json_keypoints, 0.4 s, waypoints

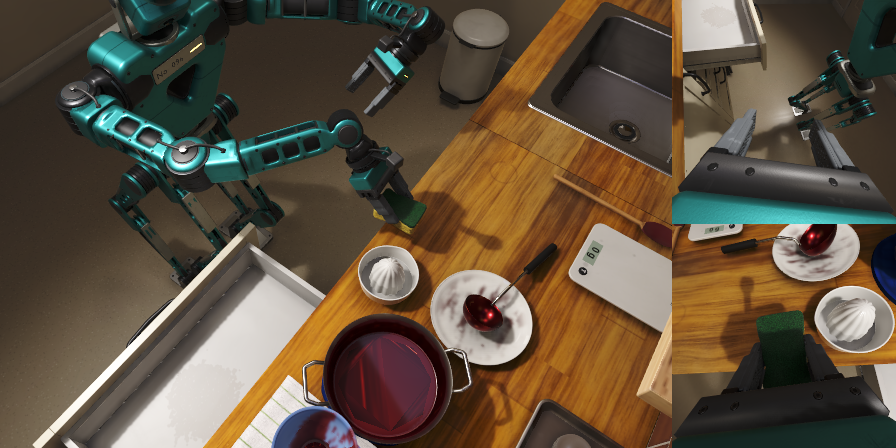R 686 16 993, 65 6 -76, 9 -100 0, 54. L 466 195 1024, -30 -66 -69, -91 41 0, 75. Camera 919 -557 1910, -29 43 -85, 81 59 2
{"right": {"points": [608.6, 8.6, 1084.1, 683.0, 52.7, 993.0, 689.8, -21.3, 993.1]}, "left": {"points": [502.3, 273.2, 1106.8, 423.1, 214.2, 1023.8, 509.5, 174.9, 1023.5]}}

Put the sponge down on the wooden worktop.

{"right": {"points": [635.4, 21.8, 1033.7, 706.5, 71.5, 943.1, 719.2, -0.4, 943.1]}, "left": {"points": [502.3, 273.3, 1106.8, 423.1, 214.2, 1023.8, 509.5, 174.9, 1023.6]}}
